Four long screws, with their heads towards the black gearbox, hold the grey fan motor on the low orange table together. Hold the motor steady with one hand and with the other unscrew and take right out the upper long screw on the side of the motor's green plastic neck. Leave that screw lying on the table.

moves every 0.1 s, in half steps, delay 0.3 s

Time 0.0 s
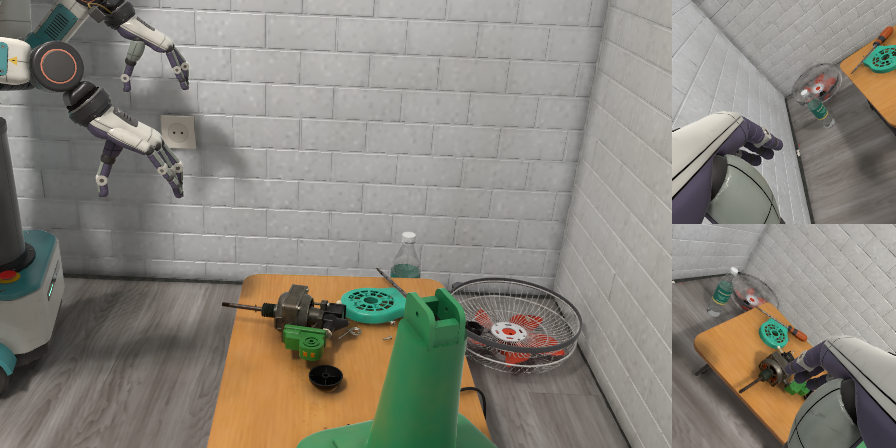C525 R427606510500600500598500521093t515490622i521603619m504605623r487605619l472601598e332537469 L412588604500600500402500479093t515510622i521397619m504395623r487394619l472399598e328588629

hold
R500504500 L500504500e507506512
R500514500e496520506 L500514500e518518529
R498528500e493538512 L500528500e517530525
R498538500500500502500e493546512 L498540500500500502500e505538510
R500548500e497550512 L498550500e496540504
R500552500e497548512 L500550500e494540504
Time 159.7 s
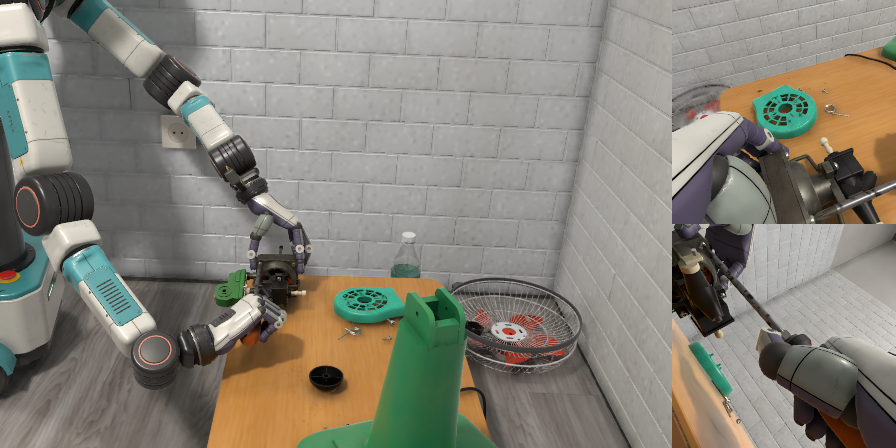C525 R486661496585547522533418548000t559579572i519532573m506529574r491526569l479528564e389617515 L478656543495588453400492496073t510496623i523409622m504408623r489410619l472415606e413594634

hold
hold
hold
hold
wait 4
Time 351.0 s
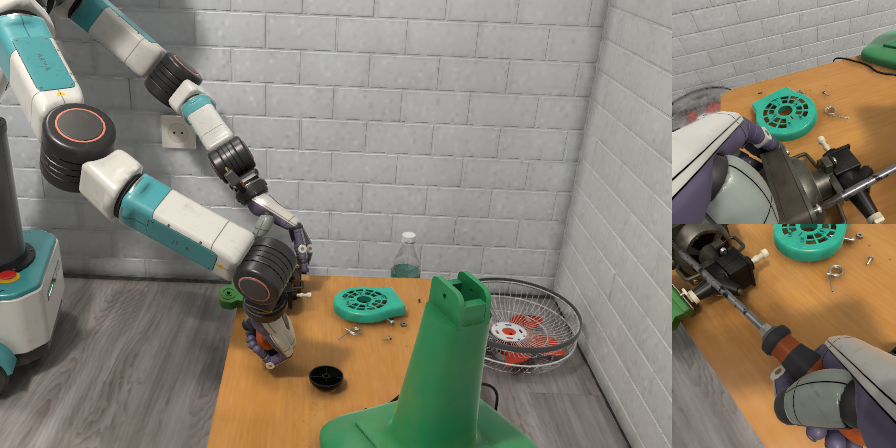C525 R469667488439578515575550543000t536578582i519532575m506528573r492526569l481529564e411583488 L479656543496588453400493496073t515492623i521403621m504405623r488406620l472409604e414593633

R502498502500500498500
R504500502501500488500
R508502504503498476500
R514504505504498460500
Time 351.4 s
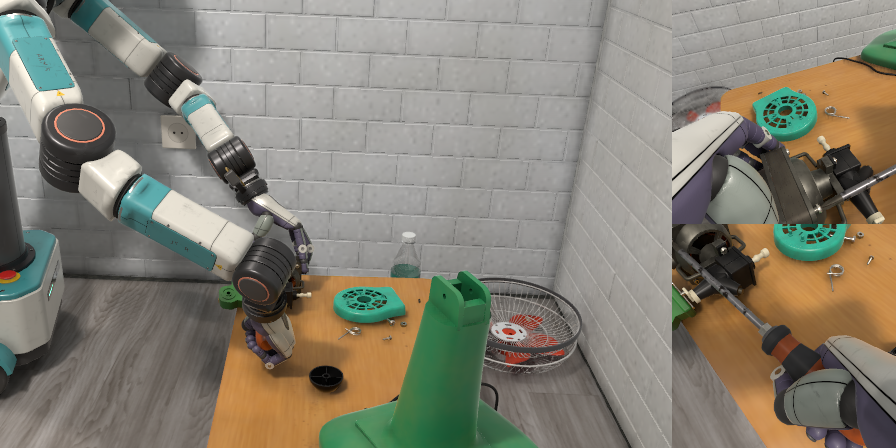C525 R469667488439578515575550543000t536578582i519532575m506528573r492526569l481529564e411583488 L479656543496588453400493496073t515492623i521403621m504405623r487406620l472409604e414593633

R518504505505500448500e434490458
R520502505505500442500
R520500505505500442500
R520498505505500442500
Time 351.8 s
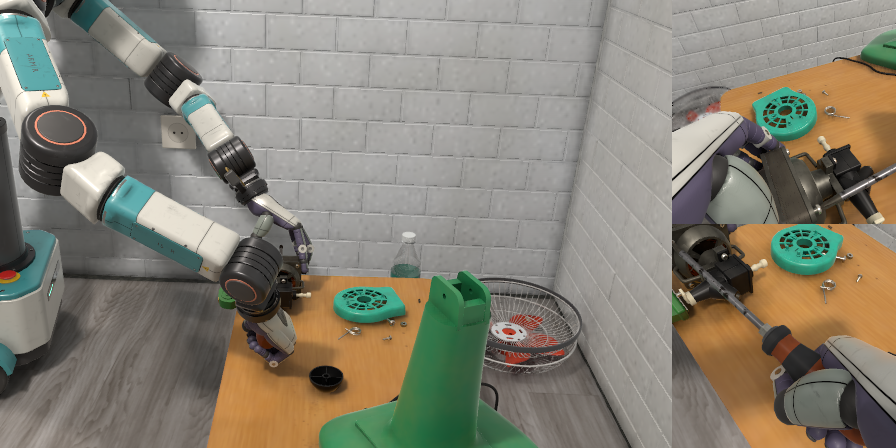C525 R471668489454587516582536544000t536578582i519532575m506528573r492526569l481529564e404583483 L479656543496588453400493496073t515492623i521403621m505405623r487405620l472409604e414593633

R520496505503500440500
R520494505503500440500
R518494503505500442500
R516492503505500442500 Lt502456485r499508501
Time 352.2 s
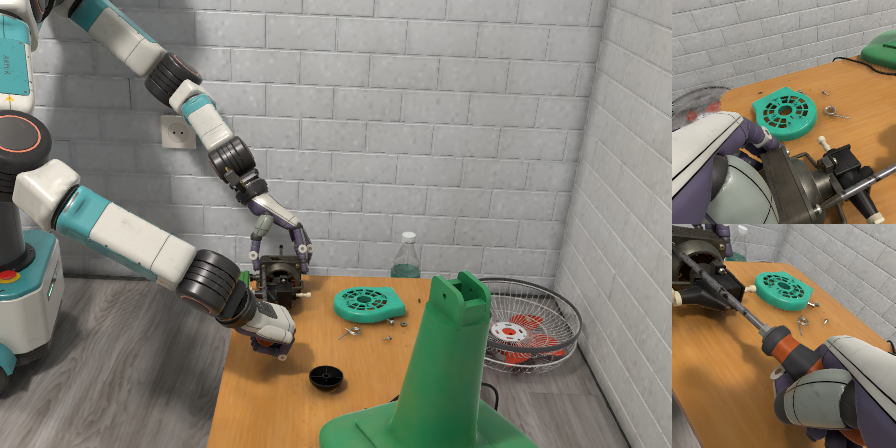C525 R477669489494598520590496544000t536578582i519532575m506528573r492526569l481529564e390585478 L479656543496588453400493496073t515492623i521403621m505405623r487405620l472409604e414593633

R516490503503500442500
R514488503503500442500
R514486503505500442500
R512486503505500442500
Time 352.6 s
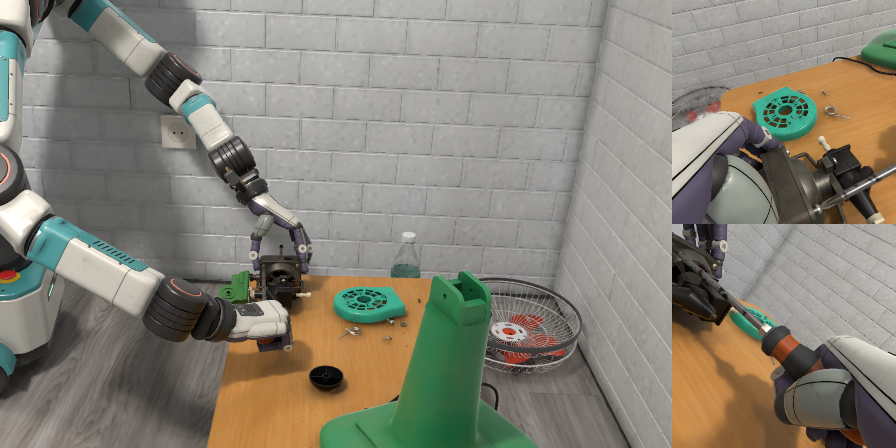C525 R483667490536590524579457544000t536578582i519532575m506528573r492526569l481529564e379599487 L479656543496588453400493496073t515492623i521403621m505405623r487405620l472409604e414593634

R510484503505500444500
R506486500504500456500
R504490500501500472500
R502496498500500492500
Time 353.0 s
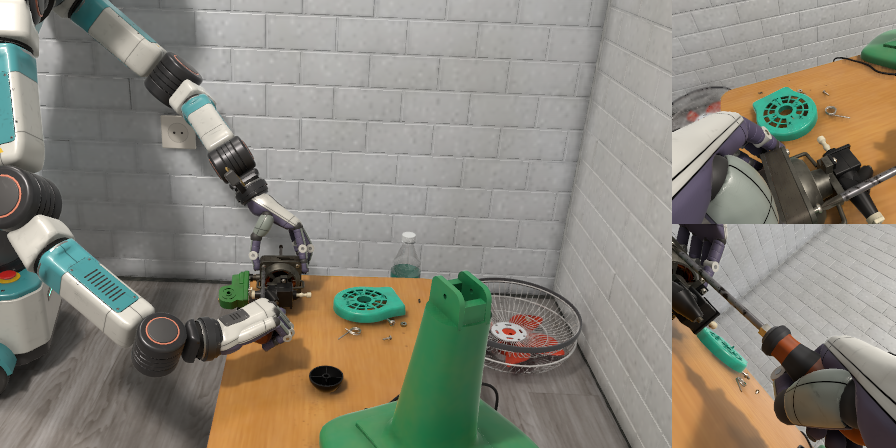C525 R487663490571565526553426542000t536578582i519532575m506528573r492526569l481529564e384610501 L479656543496588453400493496073t515492623i521403621m505405623r487405620l472409604e414593633

R500502494500500506500
R499504490499500516500
R497506490499498524500
R492512492498498544500
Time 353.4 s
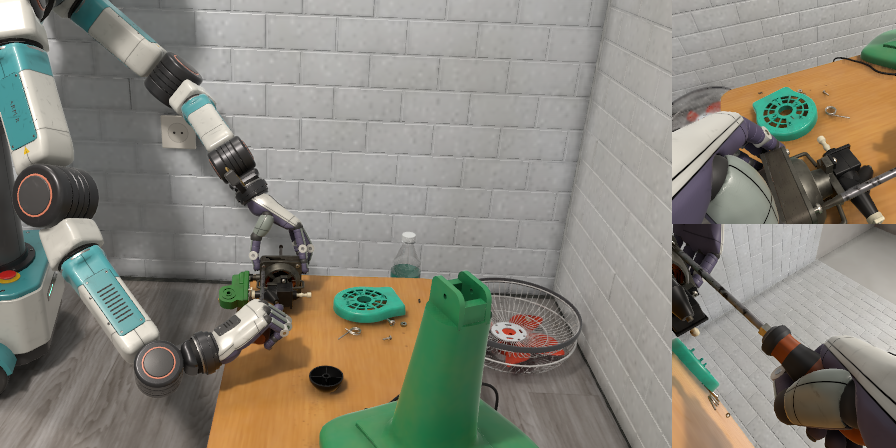C525 R489660490584547527535415540000t536578582i519532575m506528573r492526569l481529564e394609505 L479656543496588453400493496073t515492623i521403621m505405623r487405620l472409604e414593633

R488518495495500560500
R484516499494502566500
R484514499494500568500
R482512499496500568500
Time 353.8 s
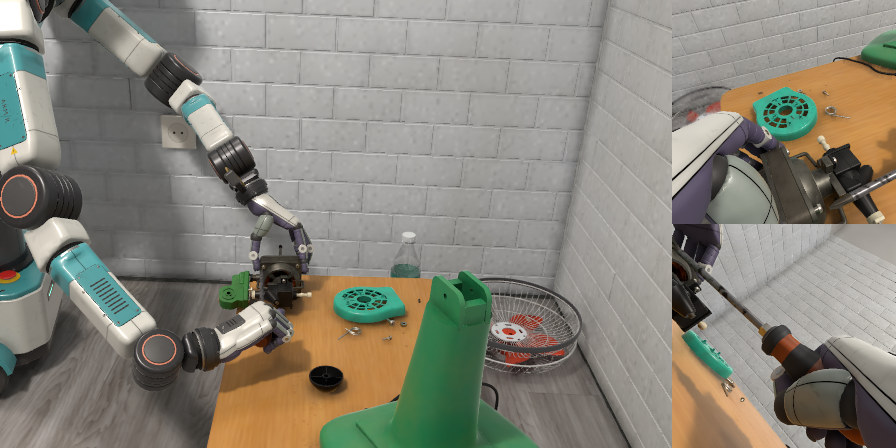C525 R488663488572564527551425541000t536578582i519532575m506528573r492526569l481529564e387610502 L479656543496588453400493496073t516492623i521403621m505405623r487405620l472409604e414593633

R478510499496500568500
R476506499496500570500
R476502497496502570500
R476500497494502570500
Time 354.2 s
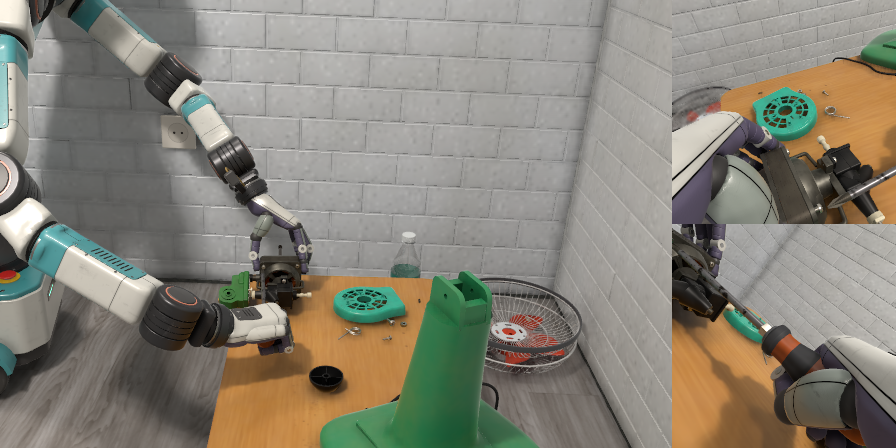C525 R483667488532592523581461544000t536578582i519532575m506528573r492526569l481529564e381599487 L479656543496588453400493496073t516492623i521403621m505405623r487406620l472409604e414593633

R474498497494502568500
R476494497494500568500 Lt500456485r501507501
R478492499496500566500
R486492503497500550500
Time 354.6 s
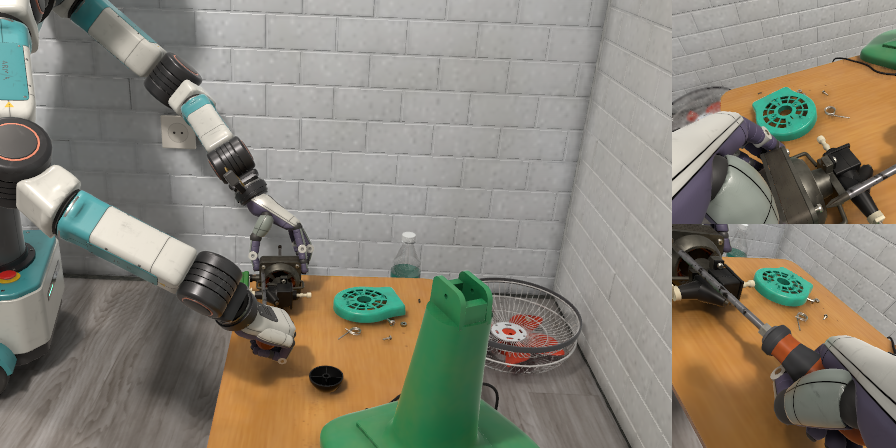C525 R475669487481596518589509545000t536578582i519532575m506528573r492526569l481529564e394586480 L479656543496588453400493496073t516492623i521403621m505405623r487406620l472409604e414593633

R492492506498500530500
R496496506499500514500
hold
hold
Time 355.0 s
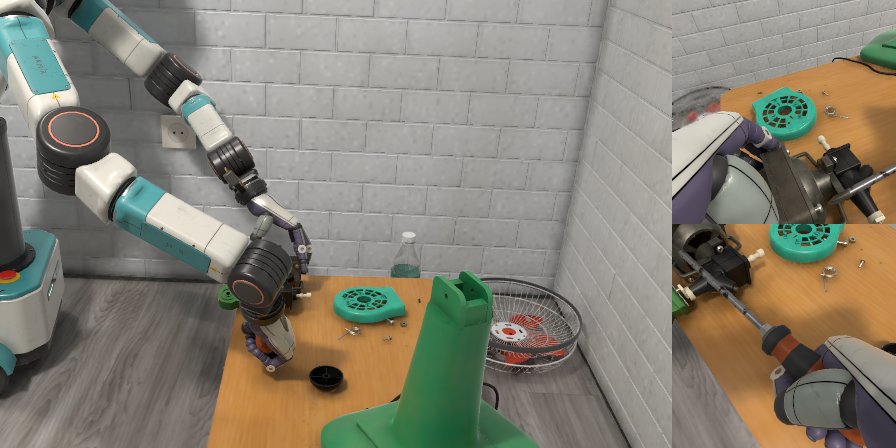C525 R469667486440579515575550543000t536578582i519532575m506528573r492526569l481529564e411584489 L479656543496588453400493496073t516492623i522403621m505405623r488406620l472409604e414593633

hold
hold
hold
R502498502
Lt499456485
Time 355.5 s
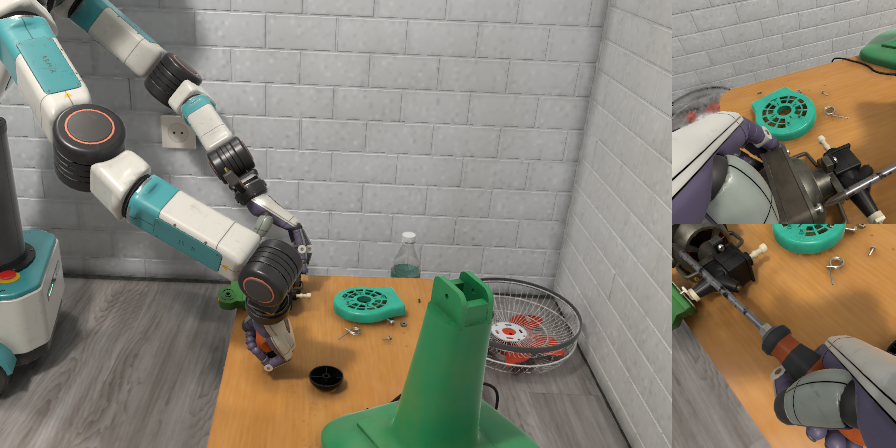C525 R468667487435575514572554543000t536578582i519532575m506528573r492526569l481529564e414584491 L478656543496588453400493496073t516492623i522403621m505405623r488406620l472409604e414593633

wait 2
R500500502502500498500
R500500504502500496500
R500498504500500496500
R500498506500500496500
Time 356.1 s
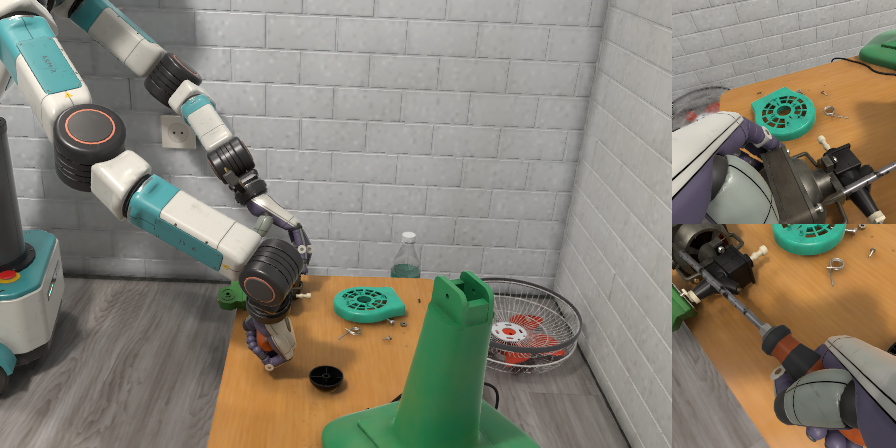C525 R469667487435575515572554543000t536578582i519532575m506528573r492526569l481529564e414584492 L478656543496588453400493496073t516492623i522403621m505405623r488406620l472409604e414593633

R502500506500500494500
hold
R502500504500498498500
R502500504500498498500
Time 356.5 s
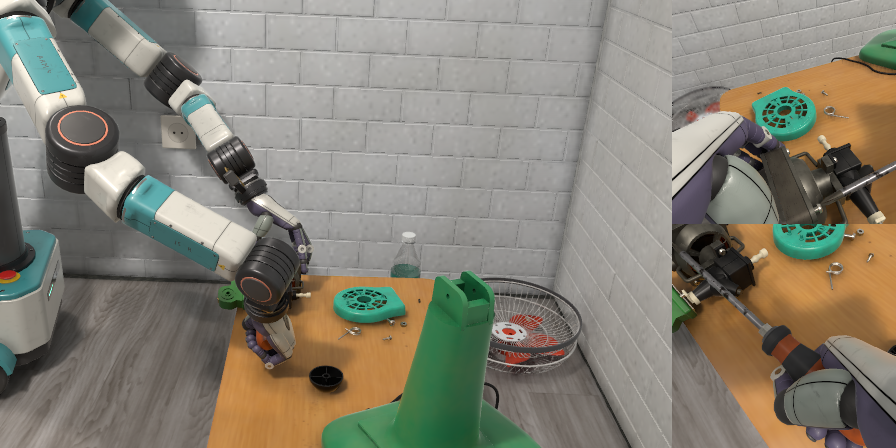C525 R469667488438577516574552543000t536578582i519532575m506528573r492526569l481529564e412584490 L479656543496588453400493496073t515492623i522403621m505405623r488405620l472409604e414593633

hold
R500498504
hold
hold
R500500502
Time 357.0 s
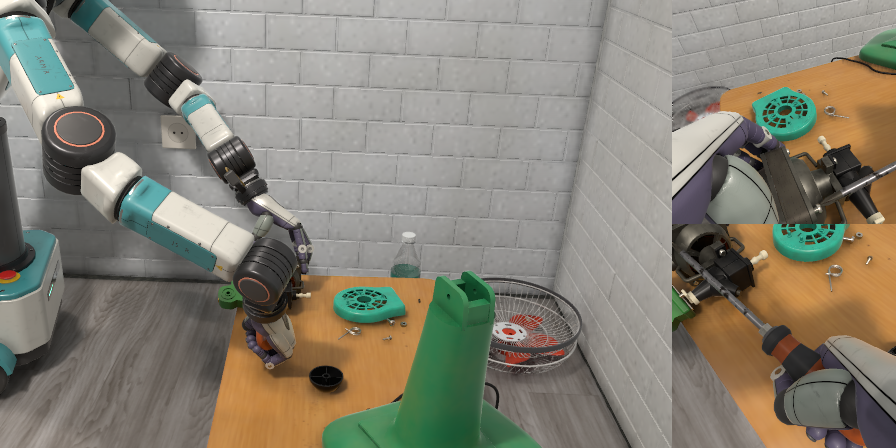C525 R469667488439578516575550543000t536578582i519532575m506528573r492526569l481529564e411585489 L479656543496588453400493496073t515492623i522403621m505405623r488405620l472409604e414593633

R500500500
R498500500
R498500502
hold
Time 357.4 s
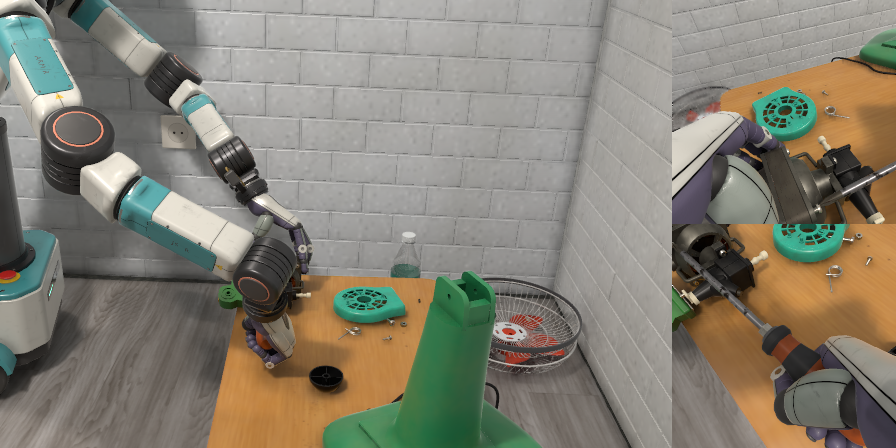C525 R469667488439578516575550543000t536578582i519532575m506528573r492526569l481529564e411585489 L479656543496588453400493496073t515492623i522403621m505405623r488405620l472409604e414593633

hold
hold
hold
hold
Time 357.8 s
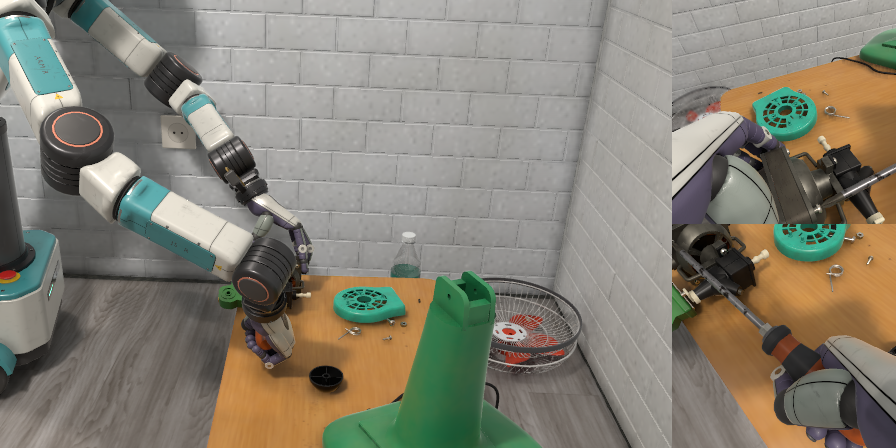C525 R469667488439578516575550543000t536578582i519532575m506528573r492526569l481529564e411585489 L479656543496588453400493496073t515492623i522403621m505405623r488405620l472409604e414593633

R500500500
hold
hold
R500500502
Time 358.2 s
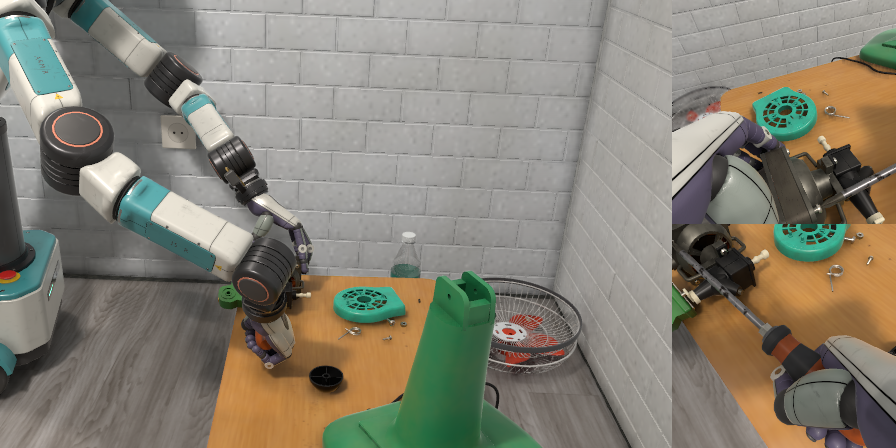C525 R469667488439578516575550543000t536578582i519532575m506528573r492526569l481529564e411585489 L479656543496588453400493496073t515492623i522403621m505405623r488405620l472409604e414593633

hold
hold
hold
Lt501456485i499526502m500521499r499507501
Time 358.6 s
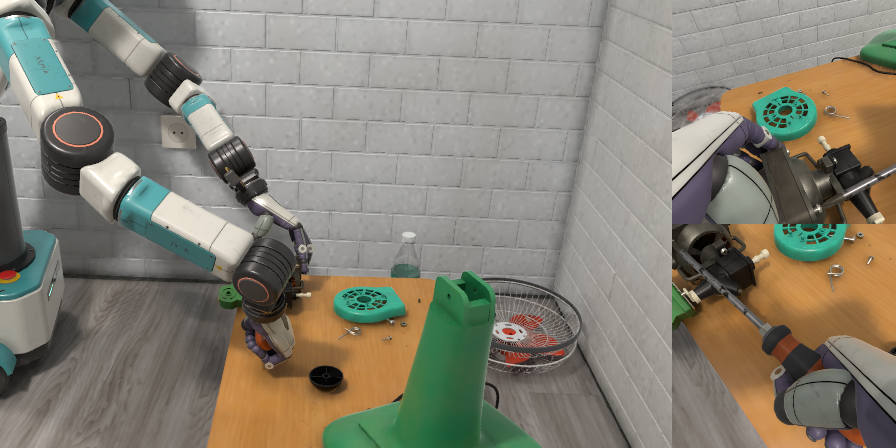C525 R469667488439578515575550543000t536578582i519532575m506528573r492526569l481529564e411585489 L479656543496588453400493496073t515492623i522403621m505405623r488405620l472409604e414593633

hold
R498498498
hold
hold
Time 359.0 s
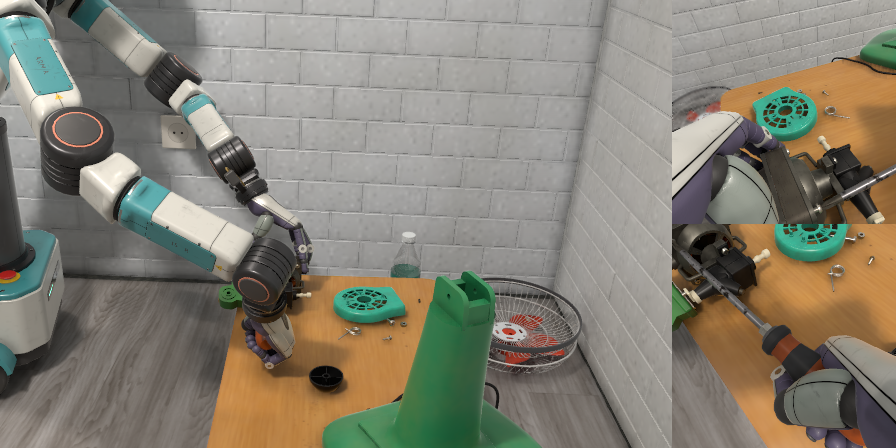C525 R469667488439578515575550543000t536578582i519532575m506528573r492526569l481529564e411585489 L479656543496588453400493496073t515492623i522403621m505405623r488405620l472409604e414593633

hold
R504500502501500488500
R508502502501500474500
R514502503504498460500e442492463
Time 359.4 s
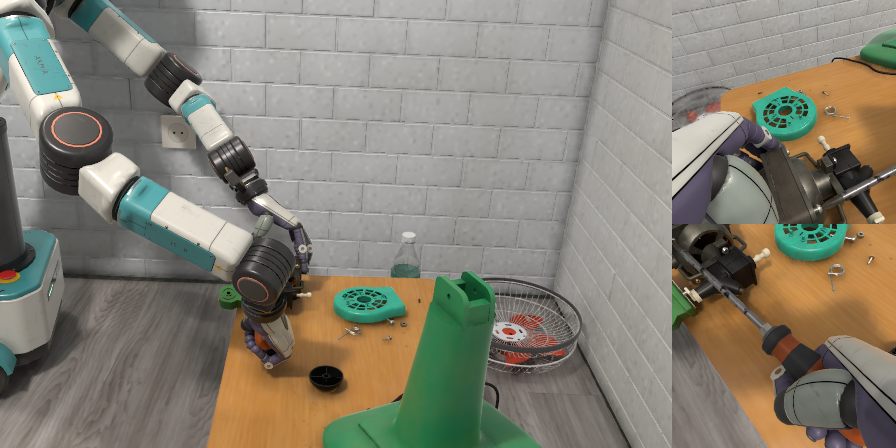C525 R468667488439578515575550543000t536578581i519532575m506528573r492526569l481529564e410585489 L479656543496588453400493496073t515492623i521403621m504405623r488405620l472409604e414593633

R518504503505498448500
R520502503505500442500
R520500505505500440500
R520498505505500442500
